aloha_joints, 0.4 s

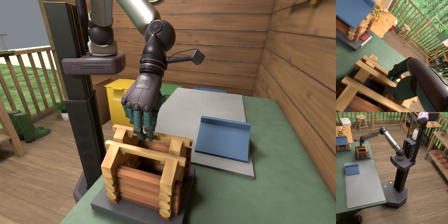R joints 69 53 12 72 120 -45 -90, 295 -612 205, -1 -1 -100, -40 -92 1, 9, tips 15 35 124, 24 59 126, 7 59 125, -10 43 56, -22 42 51. Torso joints 821. Base. Camera 305 -966 438, 9 89 -45, 100 -9 2
[1.203, 0.924, 0.214, 1.262, 2.101, -0.787, -1.568, 0.10, 0.015, 0.035, 0.124, 0.024, 0.059, 0.126, 0.007, 0.059, 0.125, -0.010, 0.043, 0.056, -0.022, 0.042, 0.051, 0.821, 0.000, 0.000, 0.000]

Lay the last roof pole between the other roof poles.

[1.203, 0.925, 0.214, 1.262, 2.101, -0.787, -1.569, 0.26, 0.015, 0.025, 0.124, 0.025, 0.070, 0.126, 0.007, 0.069, 0.126, -0.010, 0.042, 0.058, -0.022, 0.041, 0.052, 0.821, 0.000, 0.000, 0.000]
